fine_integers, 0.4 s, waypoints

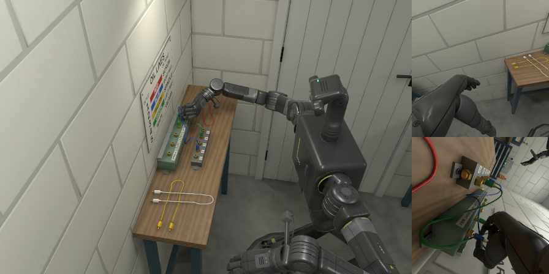R 531 -484 98, 96 0 -28, 0 100 -2, 3, tips 18 34 107, 18 59 108, 7 45 63, -10 42 56, -22 42 50. L 346 401 257, 0 -34 -94, -100 0 0, 96, tips 15 12 123, 21 -106 124, 4 -106 125, -13 -107 122, -28 -104 102. Base. Camera 522 955 1296, -6 -73 -69, -100 8 0
53106,-48444,9782,-172,18593,-194,286,1755,3383,10739,1827,5875,10788,662,4464,6285,-992,4249,5574,-2188,4155,5048,34604,40097,25702,20279,-20333,3598,9600,1505,1200,12308,2108,-10566,12423,399,-10620,12530,-1253,-10691,12154,-2813,-10439,10221,0,0,0

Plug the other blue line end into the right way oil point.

53508,-48523,11277,312,19149,478,880,1747,3001,10685,1731,6317,10788,661,4415,6480,-997,4256,5719,-2121,4056,5141,34608,40108,25706,20276,-20328,3591,9600,1505,1200,12308,2108,-10564,12424,399,-10618,12530,-1253,-10691,12154,-2813,-10438,10221,-2,-8,2
